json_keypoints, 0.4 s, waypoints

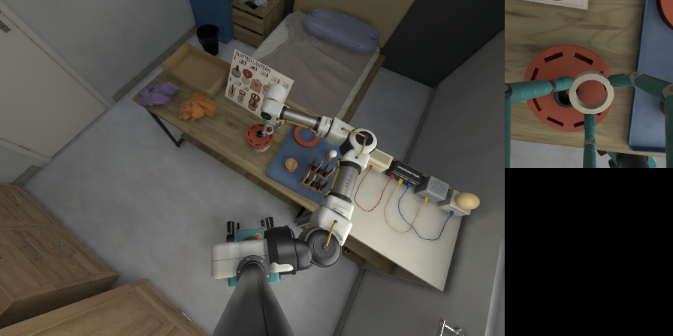R 644 -154 937, 10 1 -99, -89 -44 -10, 48, tips 0 -28 198, 28 17 199, -27 17 199. Base. Camera 75 -14 1835, 36 -3 -93, -10 -100 0
{"arm": {"points": [631.1, -155.0, 1056.7, 674.2, -139.4, 940.7, 613.0, -169.2, 934.1], "thumb": [0.0, -27.5, 197.9], "index": [27.9, 17.3, 198.9], "middle": [-26.6, 16.7, 198.9]}, "base": [0.0, 0.0, 0.000]}

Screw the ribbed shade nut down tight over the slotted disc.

{"arm": {"points": [648.1, -106.1, 1038.7, 671.3, -93.2, 918.6, 624.3, -119.1, 918.8], "thumb": [0.0, 0.4, 189.8], "index": [-14.2, -5.8, 181.9], "middle": [14.6, -6.3, 181.9]}, "base": [0.1, -0.1, 0.000]}
